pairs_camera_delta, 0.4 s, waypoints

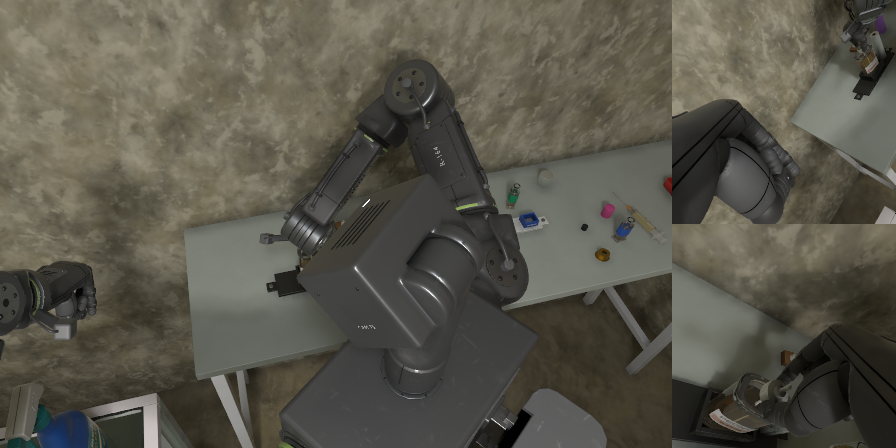R -52 47 1117, 0 63 77, 12 -77 63, 7, tips 15 26 104, 13 54 105, 6 38 53, -9 36 47, -18 35 42. L -343 119 736, 0 63 78, -15 77 -62, 0, tips 17 -37 67, 14 -40 105, 5 -37 63, -8 -34 56, -18 -33 50. Base. Camera 1902, 0 -63 -78

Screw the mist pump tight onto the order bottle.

R: position x=-1 y=+0 z=+1 grip=-7 thumb thumb_x=+2 thumb_y=+24 thumb_z=-10 index index_x=+4 index_y=-22 index_z=-9 middle middle_x=+0 middle_y=+0 middle_z=+0 ring ring_x=+0 ring_y=-1 ring_z=+1 little little_x=+1 little_y=-1 little_z=+1 | L: position x=+0 y=+0 z=+0 rotation rx=-0.4 ry=+0.4 rz=+0.2 thumb thumb_x=+0 thumb_y=+0 thumb_z=+0 index index_x=+0 index_y=+0 index_z=+1 middle middle_x=+0 middle_y=+0 middle_z=+1 ring ring_x=+0 ring_y=+0 ring_z=+0 little little_x=+1 little_y=+0 little_z=+0 | base forward=+0 left=+0 turn_left=+0.0
